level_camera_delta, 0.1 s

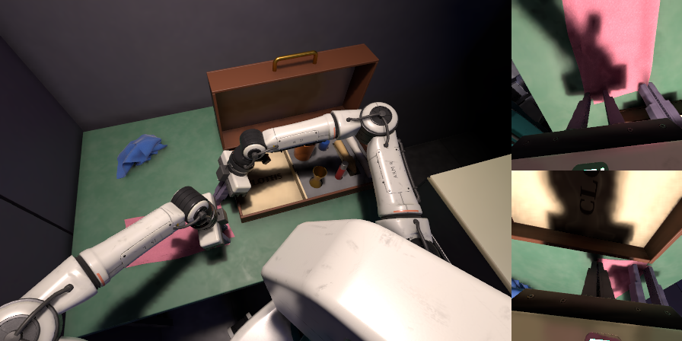R -129 739 349, -46 87 -18, 33 -2 -94, 3. L -97 748 243, 17 98 7, -25 -3 97, 30. Base. Camera 1584, 0 85 53, 100 1 0

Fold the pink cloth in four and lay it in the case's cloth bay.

R500500500500500500502 L500505501500500500492 B500500500
